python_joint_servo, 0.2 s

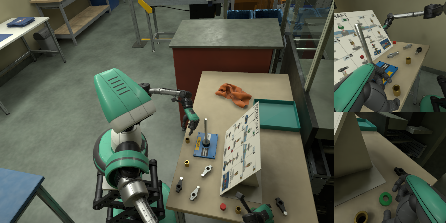R joints 76 71 -62 79 109 -59 -10, 591 -376 870, -10 36 -93, 97 26 -1, 29, tips 16 16 107, 16 77 107, 6 44 74, -10 40 66, -22 39 60. L joints 43 70 -29 123 117 -66 -14, 380 130 913, -37 -36 -86, -51 85 -14, 26, tips 15 -18 124, 15 -75 125, 6 -43 74, -9 -40 66, -21 -39 60. Torso joints 173. Base. Camera 277 -812 1922, 1 75 -66, 99 -11 -12
right.servo_j([1.330, 1.241, -1.079, 1.376, 1.897, -1.025, -0.167])
right.gripper.move(0.029)
right.move_thumb(0.016, 0.016, 0.107)
right.move_index(0.016, 0.077, 0.107)
right.move_middle(0.006, 0.044, 0.074)
right.move_ring(-0.010, 0.040, 0.066)
right.move_little(-0.022, 0.039, 0.060)
left.servo_j([0.745, 1.218, -0.503, 2.155, 2.040, -1.148, -0.237])
left.gripper.move(0.026)
left.move_thumb(0.015, -0.018, 0.124)
left.move_index(0.015, -0.075, 0.125)
left.move_middle(0.006, -0.043, 0.074)
left.move_ring(-0.009, -0.040, 0.066)
left.move_little(-0.021, -0.039, 0.060)
torso.move(0.173)
base.move(0.000, 0.000, 0.000)

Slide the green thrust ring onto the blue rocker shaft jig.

right.servo_j([1.309, 1.208, -1.088, 1.365, 1.875, -0.987, -0.161])
right.move_ring(-0.010, 0.041, 0.066)
right.move_little(-0.021, 0.039, 0.060)
left.servo_j([0.746, 1.218, -0.503, 2.156, 2.040, -1.148, -0.236])
left.gripper.move(0.025)
left.move_thumb(0.015, -0.019, 0.124)
left.move_index(0.014, -0.074, 0.125)
left.move_ring(-0.009, -0.040, 0.065)
